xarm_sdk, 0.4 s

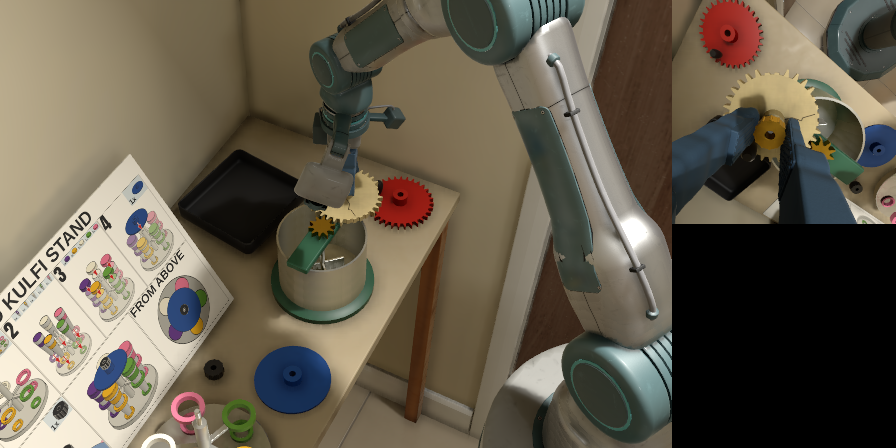R 561 -133 177, 0 0 -100, -57 82 -1, 26. Camera -70 607 1234, 43 -49 -76, -75 -66 0
arm.set_servo_cartesian([560.9, -132.9, 176.9, -179.7, 0.1, -144.9])
arm.set_gripper_position(250)

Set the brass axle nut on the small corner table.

arm.set_servo_cartesian([558.0, -134.2, 177.7, -179.8, 0.2, -134.3])
arm.set_gripper_position(0)
